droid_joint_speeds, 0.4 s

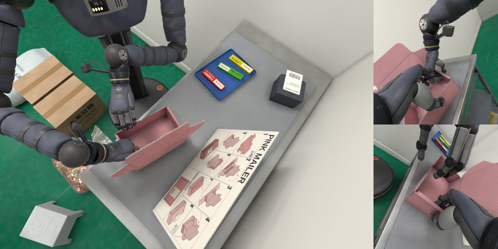R joints 46 41 -54 92 83 -69 -62, 517 -149 906, 15 -4 -99, -8 100 -5, 4, tips 17 40 122, 21 58 123, 4 59 124, -13 60 121, -28 59 109. L joints 20 1 -63 119 -20 -87 41, 411 -106 974, 30 -9 -95, -89 33 -31, 45, tips 15 -17 124, 21 -77 125, 4 -77 125, -13 -78 121, -28 -80 109. Torso joints 768. Camera 716 -47 1617, -28 21 -94, 44 90 7

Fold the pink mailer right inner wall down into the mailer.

[0.00, 0.00, -0.01, 0.01, -0.03, 0.00, 0.04, 1.00, 0.000, 0.000, 0.000, 0.000, 0.000, 0.000, 0.000, 0.000, 0.000, 0.000, 0.000, 0.000, -0.001, -0.003, -0.002, 0.24, -0.16, -0.39, -0.53, -0.30, 0.06, 0.69, 0.53, 0.000, 0.000, 0.000, 0.000, 0.000, 0.000, 0.000, 0.000, 0.000, 0.000, 0.000, 0.000, 0.000, 0.000, 0.000, 0.001]
